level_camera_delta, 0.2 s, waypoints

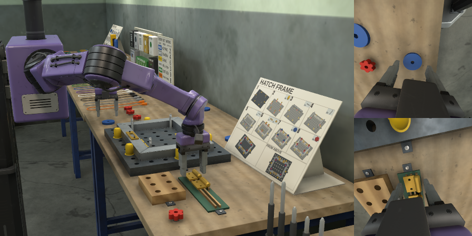R 43 528 1250, 0 100 0, 94 0 34, 55. L -325 516 1901, 0 100 0, -100 0 -8, 71. Base. Camera 1384, 0 27 96, 100 1 0

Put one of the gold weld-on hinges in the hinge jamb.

R500509500500500500500 L500500500 B500500500
